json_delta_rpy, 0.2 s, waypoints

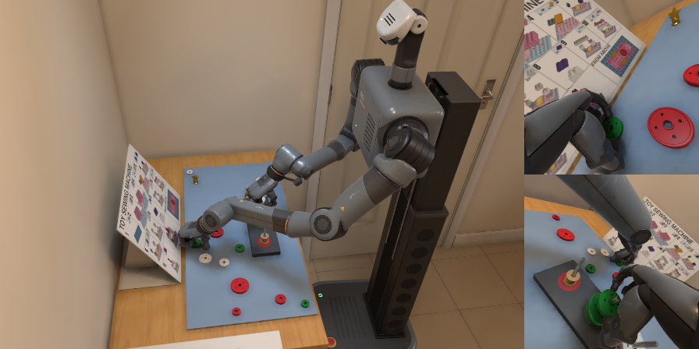R 437 -26 87, 0 -1 -100, 95 33 0, 28, tips 17 16 108, 27 76 109, 6 45 65, -13 42 58. L 669 52 7, 0 0 -100, -90 44 0, 22, tips 17 -20 108, 26 -73 109, 6 -44 75, -13 -40 66. Base. Camera 541 1135 1181, -7 -78 -63, -100 8 2

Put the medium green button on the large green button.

{"right": {"position": {"x": 0.1, "y": 0.0, "z": -16.1}, "rotation": {"roll": -0.1, "pitch": -0.1, "yaw": -0.1}, "grip": 0.13, "thumb": {"thumb_x": 0.2, "thumb_y": 2.9, "thumb_z": -0.6}, "index": {"index_x": 0.1, "index_y": -4.6, "index_z": -0.9}, "middle": {"middle_x": 0.0, "middle_y": -0.5, "middle_z": 0.7}, "ring": {"ring_x": 0.2, "ring_y": -0.4, "ring_z": 0.2}}, "left": {"position": {"x": -1.0, "y": 1.2, "z": -2.1}, "rotation": {"roll": 0.1, "pitch": 0.1, "yaw": 0.0}, "grip": 0.20, "thumb": {"thumb_x": 0.0, "thumb_y": -2.0, "thumb_z": -1.0}, "index": {"index_x": 0.0, "index_y": 3.0, "index_z": -1.0}, "middle": {"middle_x": 0.0, "middle_y": 0.0, "middle_z": -3.0}, "ring": {"ring_x": 0.0, "ring_y": 0.0, "ring_z": -3.0}}}
